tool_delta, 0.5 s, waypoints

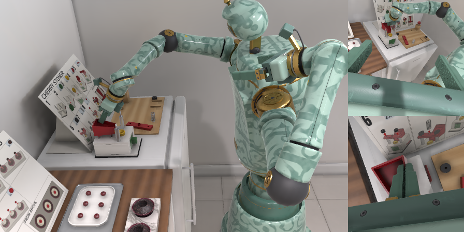R -330 704 1146, -52 85 11, 21 0 98, 2. L 175 376 830, -69 33 65, 68 -1 73, 110. Base. Camera 831, -4 53 85, 100 7 0

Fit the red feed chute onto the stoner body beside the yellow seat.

R494500510499499500498 L501501500500500500500 B500500500
